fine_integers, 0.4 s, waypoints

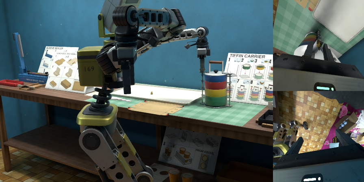R 160 -554 1116, 0 0 -100, 0 -100 0, 110. L 476 388 987, 0 0 -100, 16 99 0, 32. Base. Camera 279 -1590 1349, -9 97 -23, 100 8 -5
16011,-55362,111606,-31415,1,2,11000,47556,38811,98738,-2570,-31309,45,3197,0,0,0

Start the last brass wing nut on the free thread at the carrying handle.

16012,-55362,111617,-31416,1,1,11000,47445,38826,99738,-2547,-31310,46,3686,0,2,0
